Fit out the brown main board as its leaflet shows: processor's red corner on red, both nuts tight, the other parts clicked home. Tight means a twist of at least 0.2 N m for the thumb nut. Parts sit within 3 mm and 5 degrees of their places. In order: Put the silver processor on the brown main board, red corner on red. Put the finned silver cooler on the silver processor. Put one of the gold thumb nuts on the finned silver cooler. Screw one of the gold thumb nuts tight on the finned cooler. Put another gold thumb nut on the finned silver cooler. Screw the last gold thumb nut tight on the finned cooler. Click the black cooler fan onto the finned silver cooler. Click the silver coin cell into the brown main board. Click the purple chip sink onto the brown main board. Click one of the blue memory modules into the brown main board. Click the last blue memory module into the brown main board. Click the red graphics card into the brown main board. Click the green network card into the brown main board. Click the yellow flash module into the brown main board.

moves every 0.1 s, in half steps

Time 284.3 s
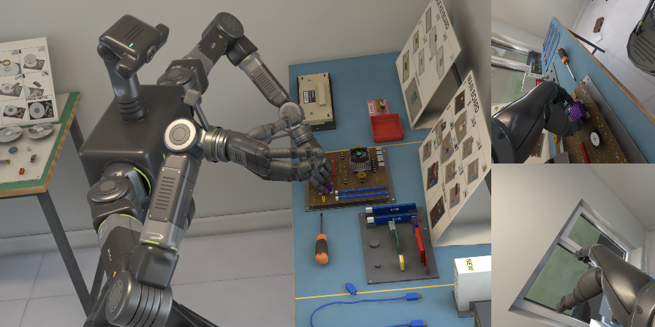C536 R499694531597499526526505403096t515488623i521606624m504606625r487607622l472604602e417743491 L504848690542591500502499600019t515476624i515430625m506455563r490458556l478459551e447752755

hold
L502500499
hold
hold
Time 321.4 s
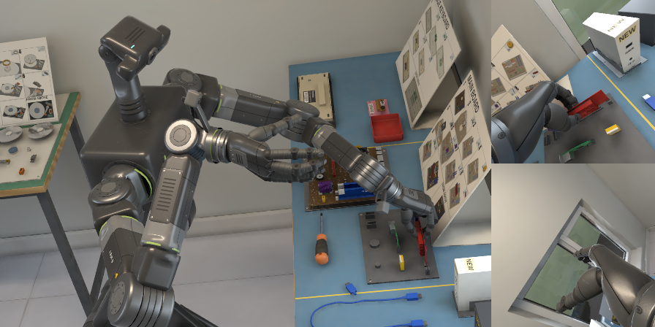C536 R499695531597499526526505404096t515488623i521606624m504606625r487607622l472604602e417743491 L559837617503600500400503503009t515464624i524441626m506441625r490459557l478459552e492789687

L481440533499500503500
L473440555r500498499l500499499
L465448578
L457460589
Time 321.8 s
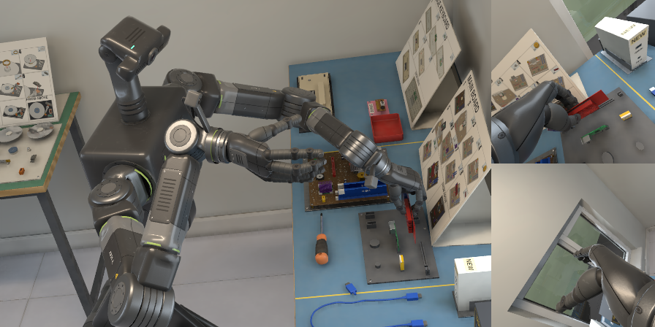C536 R499695531597499526526505404096t515488623i521606624m504606625r487607622l472604602e417743491 L554826626503600499400503503009t515464624i524441626m506441625r490457556l478458551e492785698

L454470595
L454476595
L452482596e458476595
L452486596
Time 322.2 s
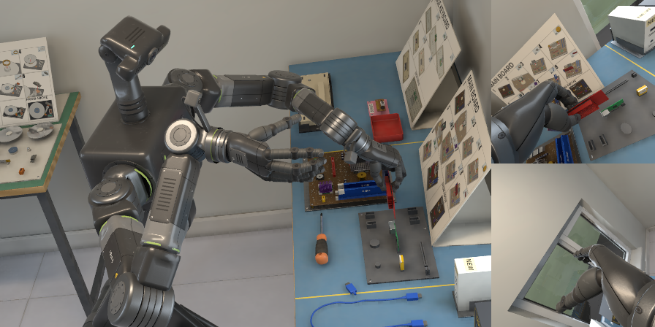C536 R499695531597499526526505404096t515488623i521606624m504606625r487607622l472604602e417743491 L545821646503600499400503503009t515464624i524441626m506441625r490457555l478458551e484782718

L453488598500500504500
L453492598
L452496596
L452498596
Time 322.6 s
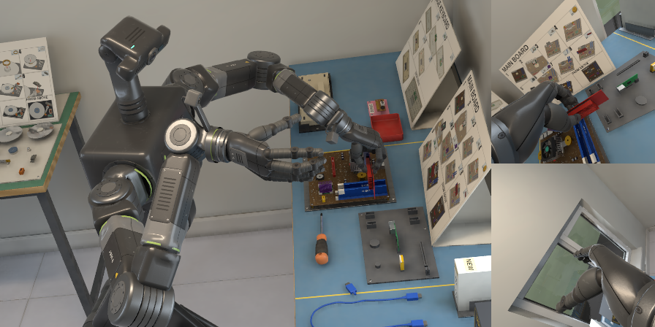C536 R499695531597499526526505404096t515488623i521606624m504606625r487607622l472604602e417743491 L535820666501600499400501503009t515464624i524441626m506441625r490457555l478458551e471775737

L452500596
L452504596
L453508594
L455510593
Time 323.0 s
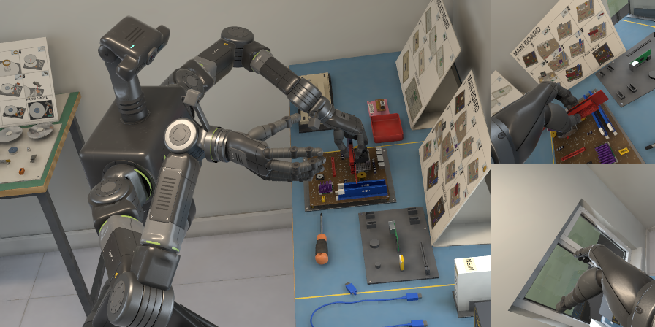C536 R499695531597499526526505404096t515488623i521606624m504606625r487607622l472604602e417743491 L526821686501600499400501503009t515464624i524441626m506441626r490457555l478458551e455762751

L453516594501500502500
L455522593
L457528589499500503500i498508497m500506497
L461536580
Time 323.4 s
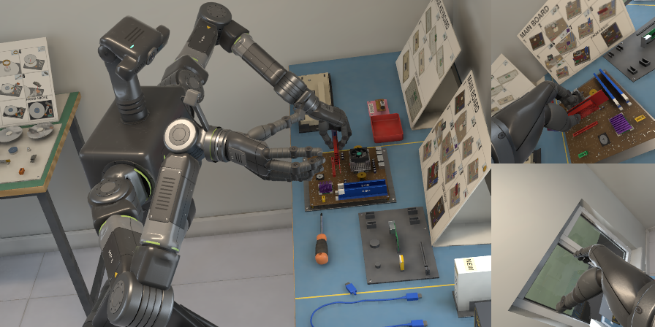C536 R499694532597499526526505404096t515488623i521606624m504606625r487607622l472604602e417743491 L515827707500600499400500503008t515464624i524442626m506441625r490457555l478458551e441744757

L470542562
L481544540
L491536521
L497526504
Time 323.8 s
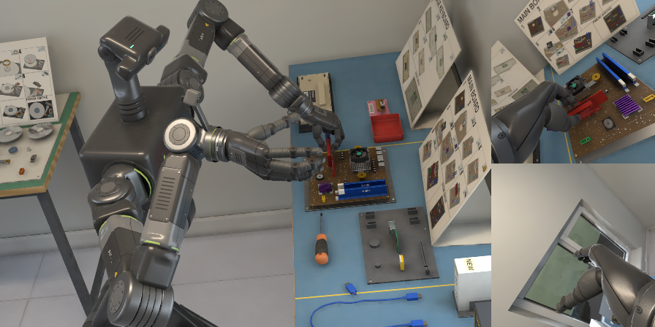C536 R499694532597499526526505403096t515488623i521606624m504606625r487607622l472604602e417743491 L511835715500600499400500503008t515465624i523442625m506441625r490457555l478458551e438740757

L502512499
L501504497
L499500498
hold
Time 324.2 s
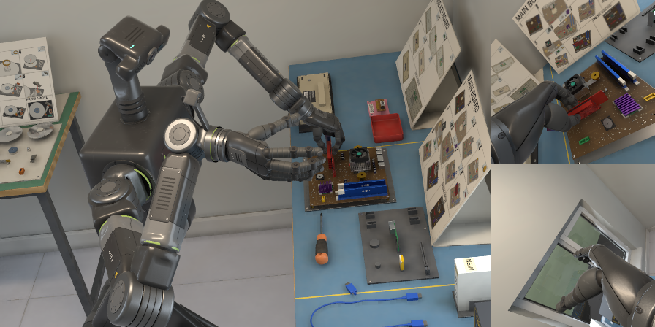C536 R499694532597499526526505403096t515488623i521606624m504606625r487607622l472604602e417743491 L511837715500600499400500503008t515465624i523442625m506441625r490457555l478458551e439741757

hold
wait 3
L502498495
hold
hold
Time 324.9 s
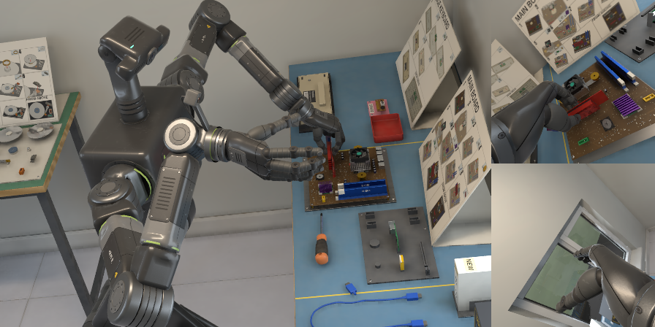C536 R499694532597499526526505403096t515488623i521606624m504606625r487607622l472604602e417743491 L512837714500600499400500503008t515465624i523442625m506441625r490457555l478458551e439742757

hold
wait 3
L502498499502498499500
L500502500504498498500
L499506498503498496500
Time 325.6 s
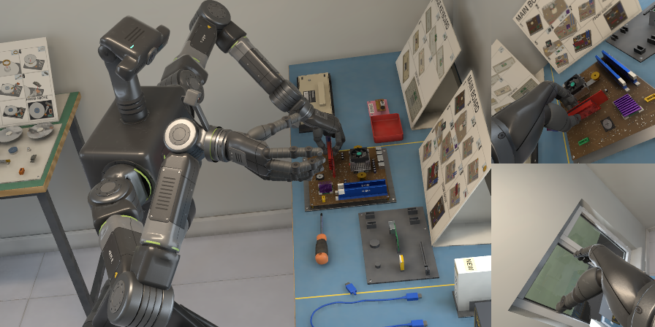C536 R499694532597499526526505403096t515488623i521606624m504606625r487607622l472604602e417743491 L512837715500600500400500502008t515465624i523442625m506441625r490457555l478458551e439742757

L499506498
L499504498
L500506500
L500506500
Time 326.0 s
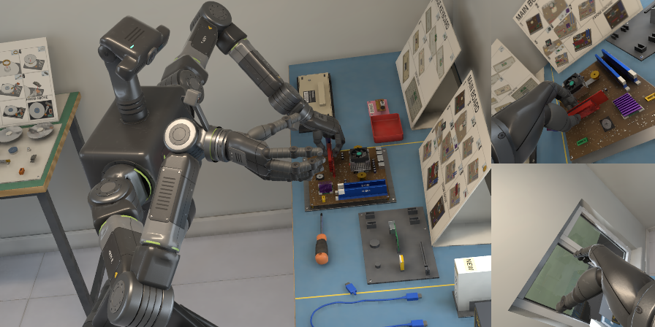C536 R499694532597499526526505403096t515488623i521606624m504606625r487607622l472604602e417743491 L512839715501600500400501502008t515465624i523442625m506441625r490457555l478458551e440743757

L500504500
hold
L501500497
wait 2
Lt502484494m500506497r500500501l500500501
L501506497t504473489i498513495m499512495l501501501
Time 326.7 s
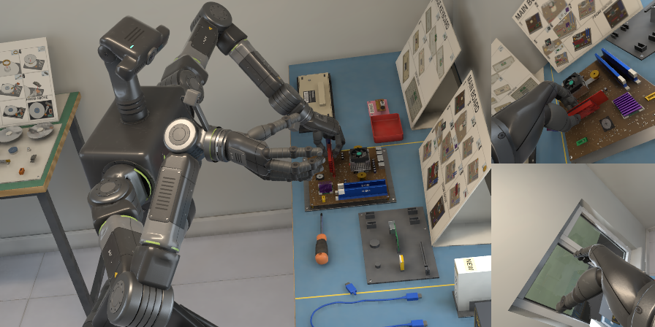C536 R498694532597499526526505403096t515488623i521606624m504606625r487607622l472604602e417743491 L512839715501600501400501502008t514465624i523442625m506441625r490457556l478458551e440744757

L501514497t505464482i497518492m499516491
L500518500m499516492
L500520500501500502500l500499499
hold
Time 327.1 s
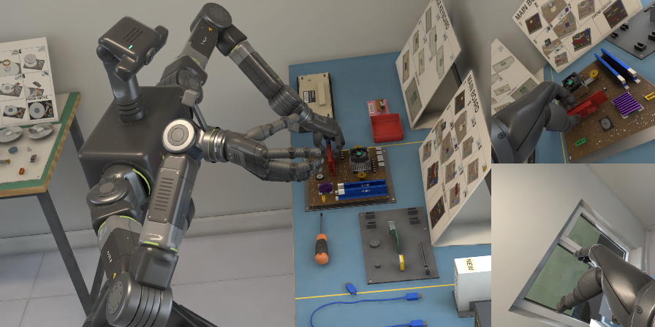C536 R498694531597499526526505404096t515488623i521606624m504606625r487607622l472604602e417743491 L511840715502600501400502502007t514464624i523443625m505442624r490457556l478459551e440744757

L500520500r500500499
hold
L500518500
hold
L501516502
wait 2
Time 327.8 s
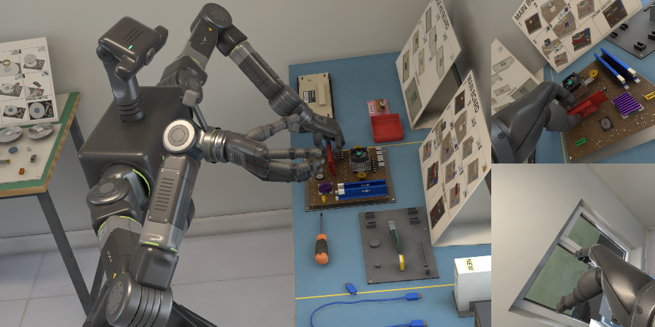C536 R498695531597499526526505403096t515488623i521606624m504606625r487607622l472604602e417743491 L512840714502600501400502502007t514464624i523443625m505442624r490457556l478458551e440744757

L501504502t506467484i498516494m501514493
L501508502t505470486i498514494m501512494
L500504500t504473489i498513495
L499498498t503474489i497512495m499510495
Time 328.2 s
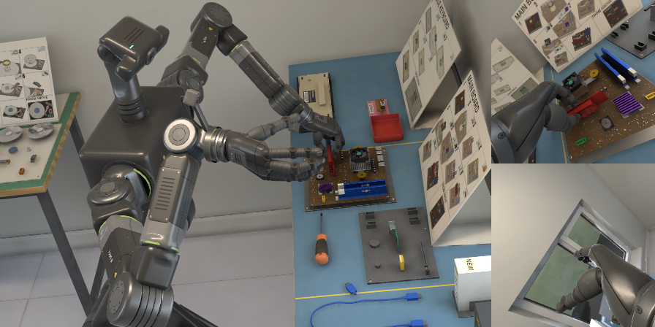C536 R498694532597499526526505403096t515488623i521606624m504606625r487607622l472604602e417743491 L511840715501600501400501502007t515464624i524442625m507442625r490457556l478458551e440744757

L499494498t503476490
L499492498t503477491i498511496m499510496
L502490499t503478492
hold
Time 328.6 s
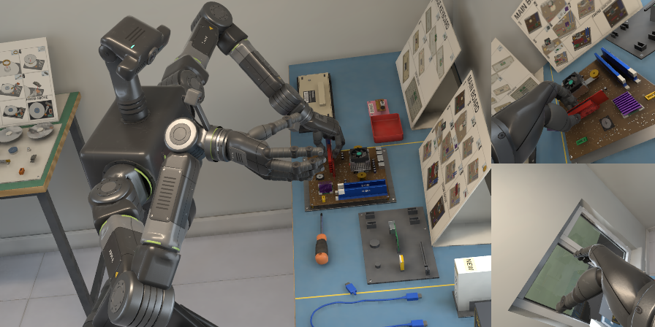C536 R499694532597499526526505403096t515488623i521606624m504606625r487607622l472604602e417743491 L511839715501600501400501502008t515464624i524442625m507442625r490457556l478458551e440743757

L501490497t502479492i498511496m499510495
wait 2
L499492498t501489497i499505499m500505498
L499494498t501500500i500499500m501500500
L499496498t500501500m500499500
Lt500501500i500498500m500498500
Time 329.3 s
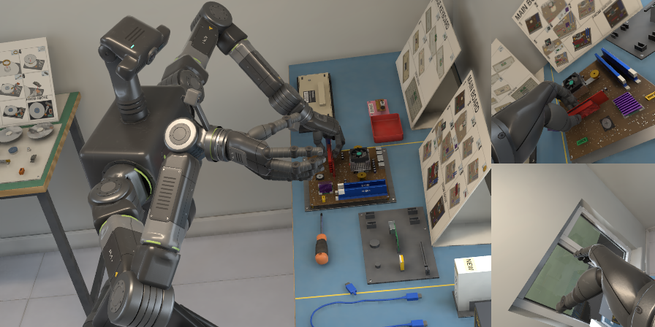C536 R499694532597499526526505403096t515488623i521606624m504606625r487607622l472604602e417743491 L512839715501600501400501502011t515466625i524441626m507440626r490457556l478458551e440743757

Lt500501500i500498500m500498500
L499496498t500502500i500497500m500497500
L500488500t500505500i500496500m500496500r500501504l500502503
L500480500
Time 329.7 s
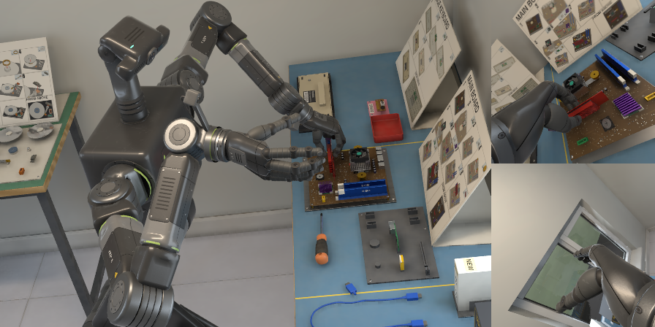C536 R499694532597499526526505403096t515488623i521606624m504606625r487607622l472604602e417743491 L511838715501600501400501502015t515468625i524438626m507438626r490457556l478458551e439743757

L500468500r500503504l501502506
L499462498t500501499r500501505l501500504
L499466498r500501505l500500502
L500476500r500500504l500500502
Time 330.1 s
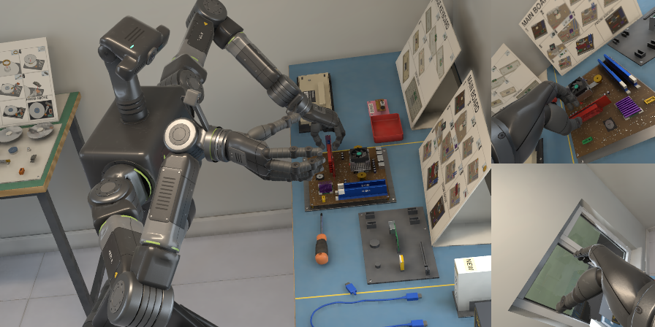C536 R499694532597499526526505403096t515488623i521606624m504606625r487607622l472604602e417743491 L511831715501600501400501502021t515471624i524435626m507435626r490460563l478460557e437738757

L502488499
Lr500500502
Ll500500501
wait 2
Lt500501500i500498500m500501499
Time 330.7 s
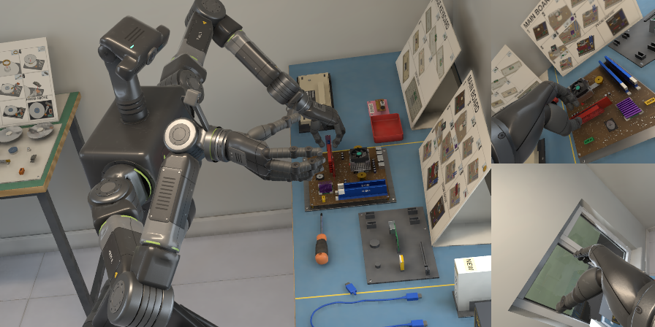C536 R499694532597499526526505403096t515488623i521606624m504606625r487607622l472604602e417743491 L511830715501600501400501502022t515472624i524435626m507435626r490460566l478460559e437738757

Lt500509502i499488502m499509493
Lt500524503i496473502m498519477
Lt500533500i493466499m499519462l501501501
Lt500530496i493473495m499510461
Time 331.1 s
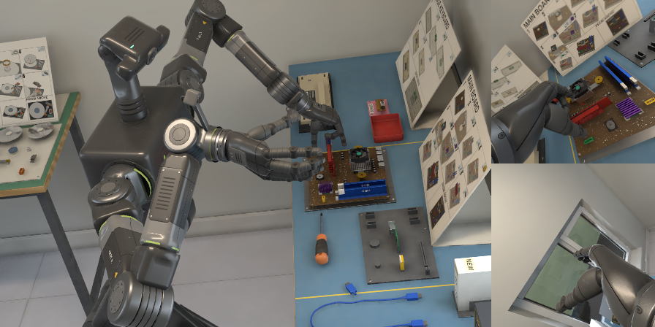C536 R499694532597499526526505403096t515488623i521606624m504606625r487607622l472604602e417743491 L511830715501600501400501502055t515500626i519404627m505457592r490460566l479461559e437738757

Lm500501476
Lm501501491
Li499499500m501500496
Li499500500
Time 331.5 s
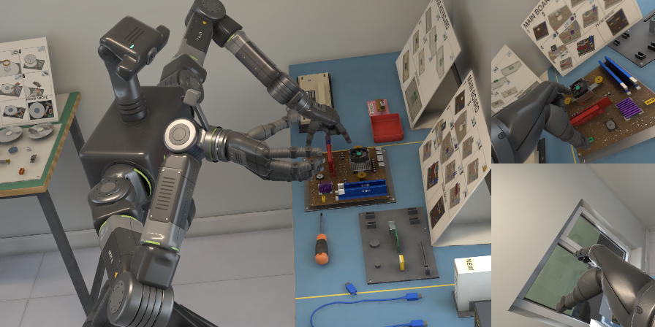C536 R499694532597499526526505403096t515488623i521606624m504606625r487607622l472604602e417743491 L511830715501600501400501502072t515512623i516394623m506457576r490460566l479461560e437738757

hold
Lt501495501i500501500
L502494495499500498500t500488502i500504501
L503490489500500496500t500484501i500508500
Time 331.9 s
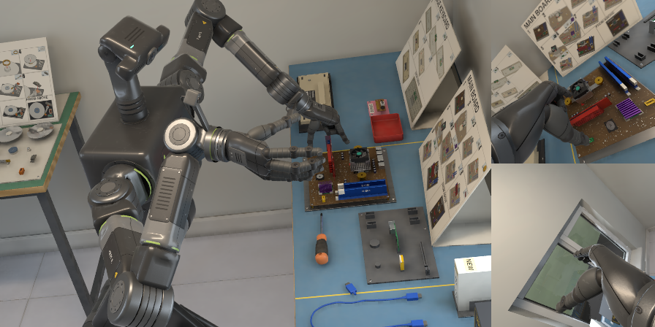C536 R499694532597499526526505403096t515488623i521606624m504606625r487607622l472604602e417743491 L512829714502600501400502502060t515504624i515402626m506456574r490460566l479461560e437738757

L505490484499500489500t500486501i500510500
L507492476499498485500t500489500
L510490467498498479500t500488500i500509500
L513490457497498474500t500488500i500511500
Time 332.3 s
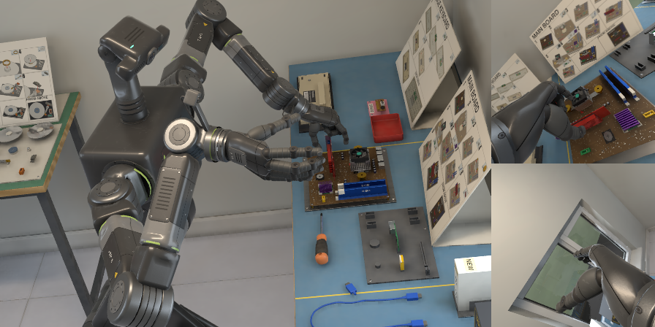C536 R499694532597499526526505403096t515488623i521606624m504606625r487607622l472604602e417743491 L514828709514599500401514501038t515488625i515414626m506456574r490460566l479461560e437740757

L519490442498500471500t500489500i500511500
L526490429497500470500t500491500i500510500
L530490420497498474500t500492500i500512500
L531492418498498479500t500491500i500513500
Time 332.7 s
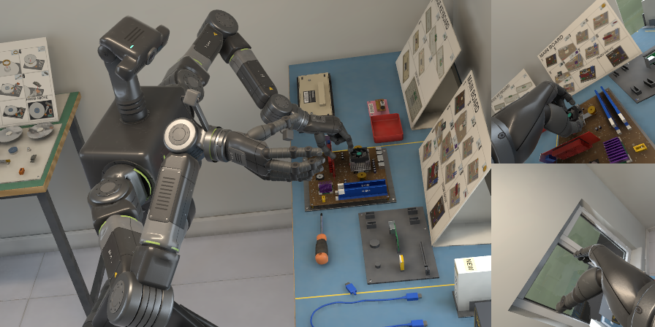C536 R498694532597499526526505403096t515488623i521606624m504606625r487607622l472604602e417743491 L519826696532595498405532500021t515477625i515426626m506456574r490460566l479461560e443750756

L531492415499498485500t500499499i500503499
L534492416500498491500t501492498i501509498m500500498r500500498l500499499
L536494415t500497500i500504500m501500500r499500500l500499500
L536496415m500500501
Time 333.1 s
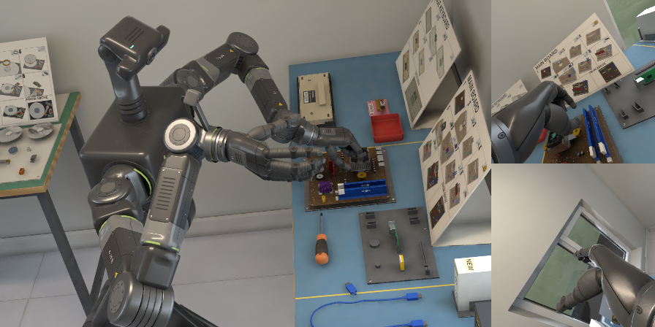C536 R499695531597499526526505403096t515488623i521606624m504606625r487607622l472604602e417743491 L527825677538592498408538498009t515470624i516436625m507457574r490460566l479460559e456766750

L534496416t500501500m500500501r500500501e565562444
L534496416500498500500t501491498i501509498m500500498r500500498l500500499e565556440
L533498414498498501500t500499500i500501500m499500500r501500500l500501500e563552432
L533500414497498504500m500500501
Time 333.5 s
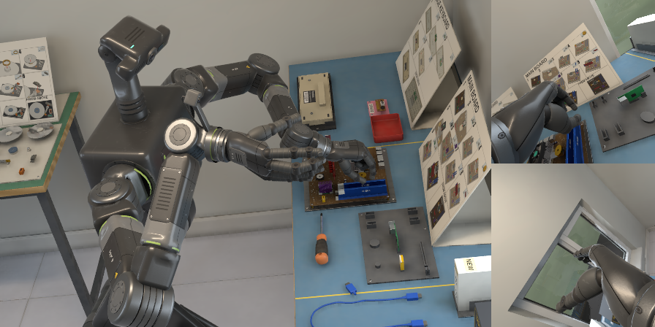C536 R499695531597499526526505403096t515488623i521606624m504606625r487607622l472604602e417743491 L534824659538593498407537497004t516467624i516440625m506457574r490460566l478461559e469779737

L534502416500500509500m500500501r500500501
L537502417500500513500
L537506417500498521500
L536508419500498525500
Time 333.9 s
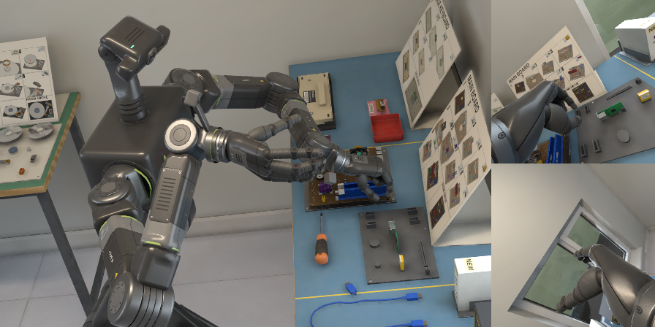C536 R499695531597499526526505403096t515488623i521606624m504606625r487607622l472604602e417743491 L541826641526597498404526496007t515469624i516438626m506456574r490460566l478461560e481786720

L532512428500498525500e548504420
L528516442500498525500
L518520458499498519500
L513524473499500512500
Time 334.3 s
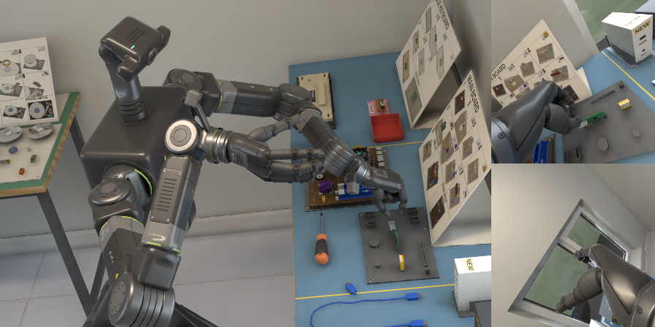C536 R499695531597499526526505403096t515488623i521606624m504606625r487607622l472604602e417743491 L546830630510599499401510495007t515469624i516438626m506456574r490460566l478461560e489787705

L504524486
L501520497
L498512501
L499504503
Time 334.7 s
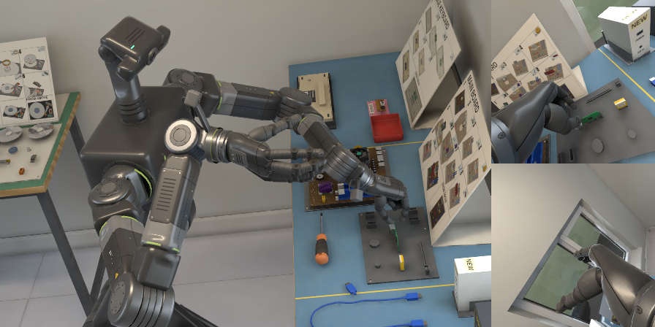C536 R499695531597499526526505404096t515488623i521606624m504606625r487607622l472604602e417743491 L546834629509600499401509495007t515469624i516438626m506456574r490460566l478461560e489789703

hold
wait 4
L497498504
hold
L497498504
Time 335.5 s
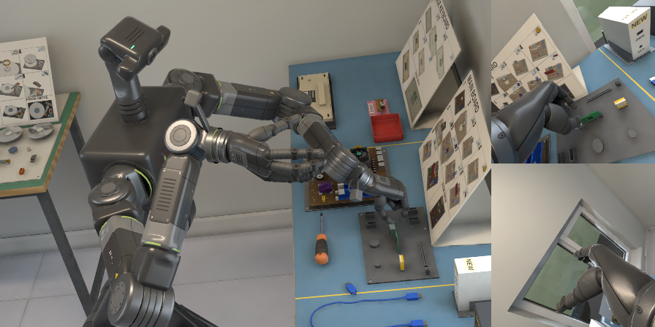C536 R499695531597499526526505404096t515488623i521606624m504606625r487607622l472604602e417743491 L546834629509600499401509495007t515469624i516438626m506456574r490460566l478461560e488789703

hold
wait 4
L498508501499498498500
L498522501
L496538502499498498500
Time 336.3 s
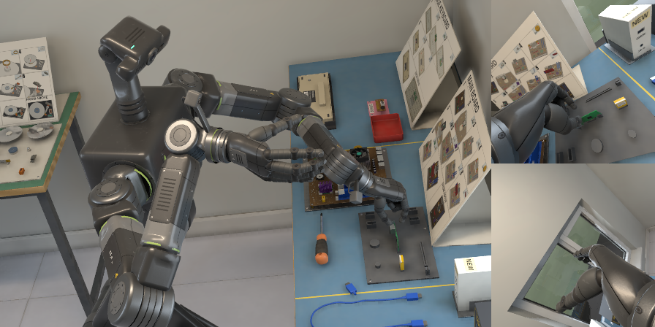C536 R499695531597499526526505403096t515488623i521606624m504606625r487607622l472604602e417743491 L546836629510599498401510495007t515469624i516438626m506456574r490460566l478461560e488790703

L496544502
L498540501499500498500
L498528501499500498500t500497500i500503500
L498514501t500495500i500505500
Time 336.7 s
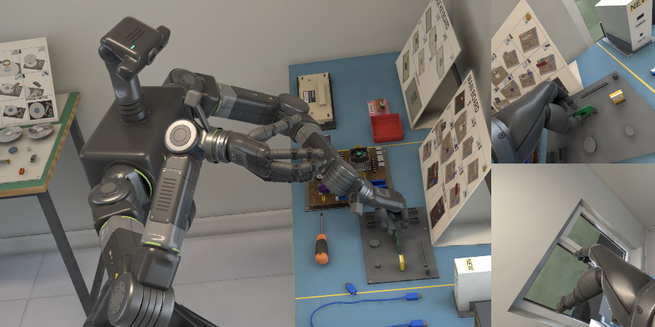C536 R499695531597499526526505403096t515488623i521606624m504606625r487607622l472604602e417743491 L546844629511599498401511494007t515469624i516438626m506456574r490460566l478461560e486793702

L498506501i500506500
Lt500496500i501506500e503494501
Lt500496500i501506500
Lt500496500i501506499
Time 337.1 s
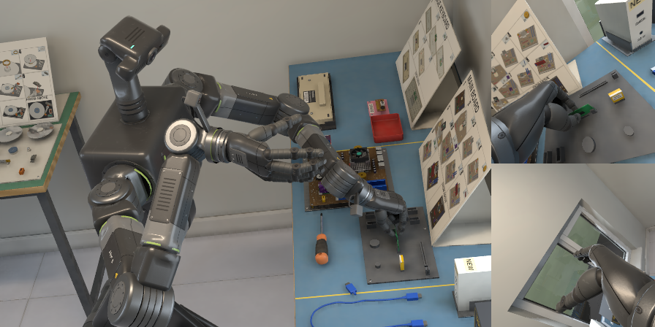C536 R499695531597499526526505404096t515488623i521606624m504606625r487607622l472604602e417743491 L546845629511599498401511494000t515463624i516445626m506457574r490460566l478461560e486793702

Lt499496500i500504499
Lt500496500i500502499
Lt500499499i500503499
Lt501495498i502508498m500500499r500500499l501499499
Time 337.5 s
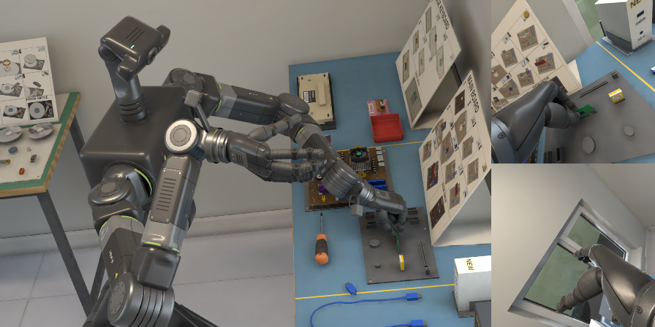C536 R499695531597499526526505404096t515488623i521606624m504606625r487607622l472604602e417743491 L546845629511599498401511494000t515460625i516447626m506457574r490460566l478461560e486793702

Lt501491496i502512495m500500497r500500497l501500497
Lt501490496i502513495l501500497
Lm500500497r500500497l501500497
Lm500500497r500500497l501500497
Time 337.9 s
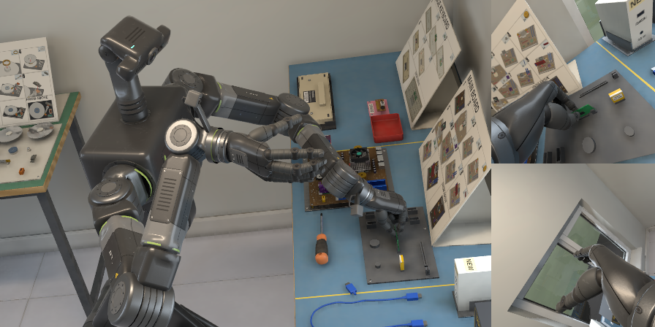C536 R499695531597499526526505403096t515488623i521606624m504606625r487607622l472604602e417743491 L546845629511599498401511494000t515460624i517448625m506456571r490460563l479461557e486793702

Lm500500497r500500497
L498494501m500500497r500500497l500500498
L498484501
L497472504m500500497r500499497l500499498
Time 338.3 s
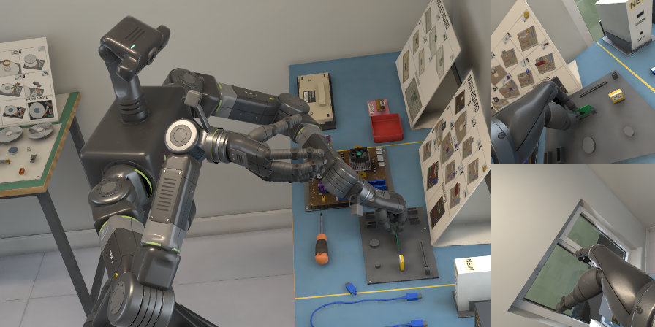C536 R499695531597499526526505403096t515488623i521606624m504606625r487607622l472604602e417743491 L546845629511599498401511494000t515460624i517448625m506456568r490460560l479461554e486793702

L497454506
L493442513m500500497
L485438531m500499498r499499499l500499499
L476438552
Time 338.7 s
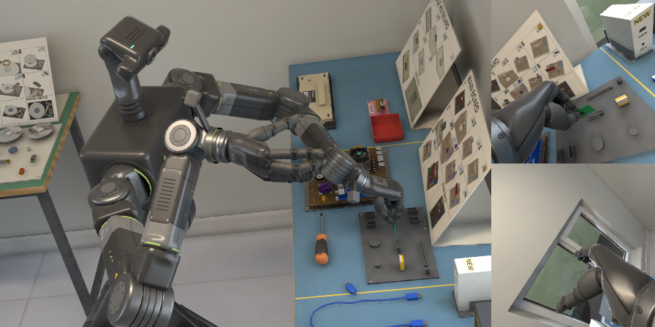C536 R499695531597499526526505404096t515488623i521606624m504606625r487607622l472604602e417743491 L544834631511599498401511494000t515460624i517449625m506456564r490459557l479460552e487789706

L466448571e483466573
L460456585m500499499r500499499l500499499
L455466593501500502500
L453474594
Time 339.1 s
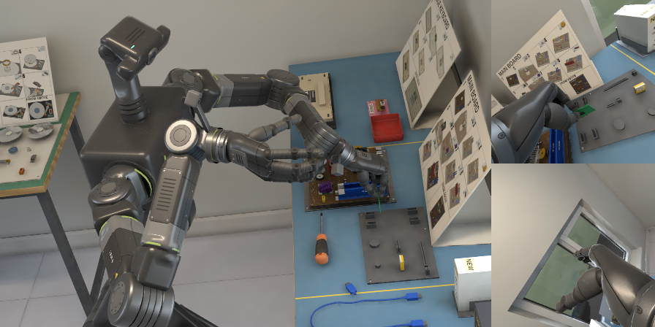C536 R499695531597499526526505404096t515488623i521606624m504606625r487607622l472604602e417743491 L537825648511599498401511494000t515460624i517449625m506455563r490458556l478458551e481782723

L455480593r500498499
L455486593
L453488594
L453492594501502502500
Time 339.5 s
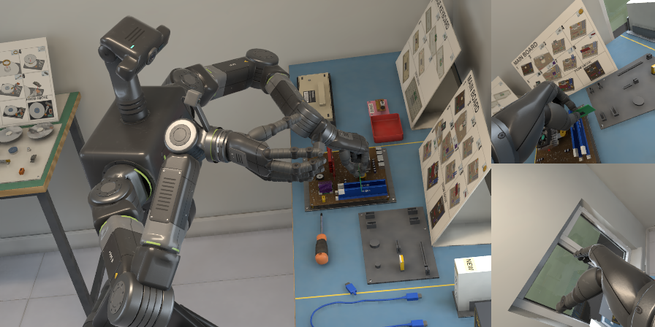C536 R499695531597499526526505404096t515488623i521606624m504606625r487607622l472604602e417743491 L529822665511599498401511494000t515460624i517449625m506455563r490457556l478458551e468773740

L453496594
L453500594
L453504594
L455506593
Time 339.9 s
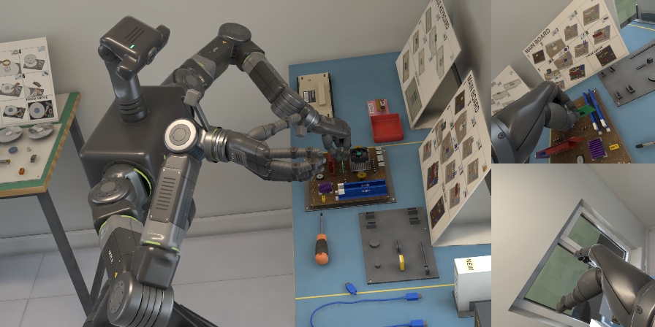C536 R499695531597499526526505404096t515488623i521606624m504606625r487607622l472604602e417743491 L518822687511599499401511495000t515460624i517449625m506455563r490457556l478458551e450757754

L456510592501500502500
L456512592
L455520593e433424507
L455526590
